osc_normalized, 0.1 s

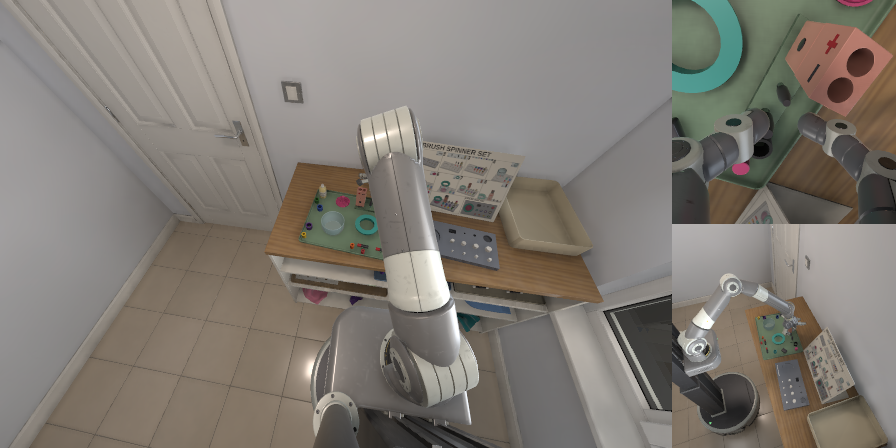R 696 78 957, 13 5 -99, 92 36 14, 22, tips 0 -24 176, 30 122 159, 0 22 178, -30 122 159. Base. Camera 11 166 1724, 56 7 -83, 13 -99 0

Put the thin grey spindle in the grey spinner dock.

[0.007, 0.012, -0.016, 0.001, -0.002, -0.010, 0.70, 0.000, 0.000, 0.000, 0.000, 0.000, 0.000, 0.000, 0.000, 0.000, 0.000, 0.000, 0.000, 0.000, 0.000, 0.000]
